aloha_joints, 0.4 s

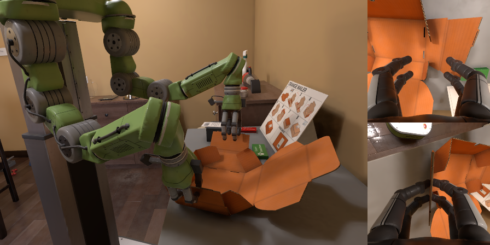R joints 17 -4 51 67 137 165 12, 493 -202 915, 0 48 -88, 0 88 48, 0, tips 18 -1 144, 18 12 146, -18 10 146, -18 -4 143. L joints 0 -3 68 49 71 -150 -25, 536 162 940, 0 -14 -99, 1 99 -14, 69, tips 18 43 147, 18 -42 146, -18 -43 147, -18 43 147. Torso joints 719. Base. Camera 685 -691 1255, -36 89 -29, 93 35 -7
[0.000, -0.049, 1.186, 0.851, 1.233, -2.620, -0.437, 0.55, 0.018, 0.043, 0.147, 0.018, -0.042, 0.146, -0.018, -0.043, 0.147, -0.018, 0.043, 0.147, 0.296, -0.076, 0.885, 1.173, 2.385, 2.876, 0.216, 0.00, 0.018, -0.001, 0.144, 0.018, 0.012, 0.146, -0.018, 0.010, 0.146, -0.018, -0.004, 0.143, 0.719, 0.000, 0.000, 0.000]

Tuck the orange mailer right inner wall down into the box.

[0.000, -0.044, 1.161, 0.865, 1.218, -2.603, -0.452, 0.55, 0.018, 0.042, 0.147, 0.018, -0.043, 0.147, -0.018, -0.043, 0.147, -0.018, 0.042, 0.147, 0.025, -0.175, 1.049, 1.169, 2.020, 2.791, 0.373, 0.00, 0.018, 0.015, 0.133, 0.018, -0.003, 0.140, -0.018, -0.004, 0.140, -0.018, 0.011, 0.134, 0.725, 0.000, 0.000, 0.000]
